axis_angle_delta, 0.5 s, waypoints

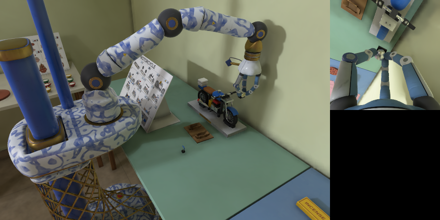R 627 -226 212, -1 0 -100, 100 -7 -1, 14, tips 0 -30 147, 7 3 146, -7 4 147. Base. Camera -79 -799 674, 40 74 -54, 87 -49 -3

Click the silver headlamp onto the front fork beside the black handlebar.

position: 0.0 0.0 0.0; gripper: 0.0; thumb: 0.0 1.1 -0.3; index: -0.4 -0.4 -0.3; middle: 0.5 -0.7 -0.4
base: -0.9 5.8 0.0
